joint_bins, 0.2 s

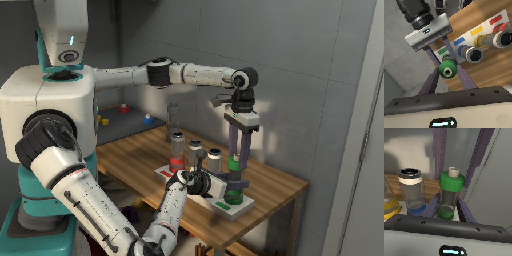R joints 43 37 -69 113 -6 -43 -117, 573 -19 947, 82 47 -31, 50 -87 1, 50. L joints 98 -6 -89 43 -84 96 -120, 563 -25 1023, 0 -1 -100, -20 98 -1, 55. Torso joints 381. Camera 187 -981 1547, 21 90 -38, 98 -22 4

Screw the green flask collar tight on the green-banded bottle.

128 128 128 128 128 128 128 76 128 127 128 127 128 129 127 142 128
